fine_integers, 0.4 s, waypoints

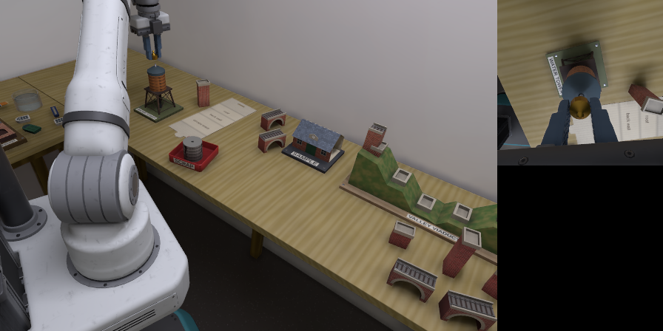R 380 599 1003, 0 0 -100, 98 18 0, 23. Base. Camera 24 -453 1430, 46 63 -63, 84 -55 6
37957,59867,100265,20160,24087,-32,2275,0,0,0

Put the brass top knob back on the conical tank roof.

38054,59830,99641,19415,24691,-34,0,0,0,0
